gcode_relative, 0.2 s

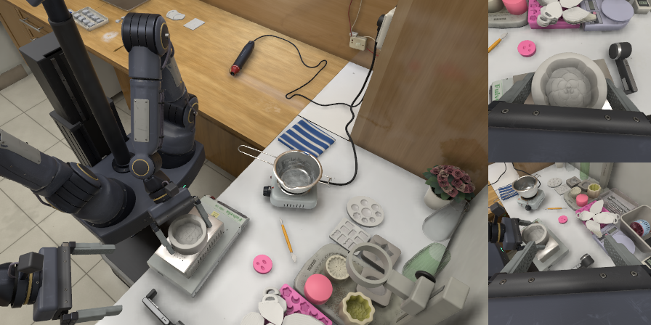R 410 -301 331, 45 69 -57, 84 -55 0, 110. L 379 -92 130, 73 -16 -67, -22 -98 0, 110. Camera 744 -323 965, -38 49 -79, 79 61 0

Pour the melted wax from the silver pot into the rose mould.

T1 G91 G1 X0.3 Y-0.3 Z-0.2
T2 G91 G1 X-3.1 Y0.7 Z6.1
